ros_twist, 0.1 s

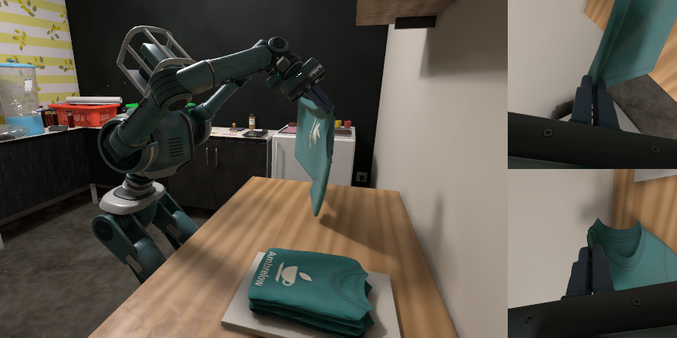R 652 -197 1154, 71 -26 -66, -70 -24 -67, 4. L 524 165 1162, 64 21 -74, -70 -24 -67, 4. Base. Camera 691 -994 1223, -27 92 -29, 96 28 0

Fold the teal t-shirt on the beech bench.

right_twist: {linear: {x: -0.056, y: -0.044, z: 0.007}, angular: {x: 0.00, y: 0.00, z: -0.31}}
right_gripper: {position: 0.000}
left_twist: {linear: {x: 0.059, y: -0.012, z: 0.001}, angular: {x: 0.10, y: -0.05, z: -0.32}}
left_gripper: {position: 0.001}
cmd_vel: {linear: {x: 0.000, y: 0.000}, angular: {z: 0.00}}
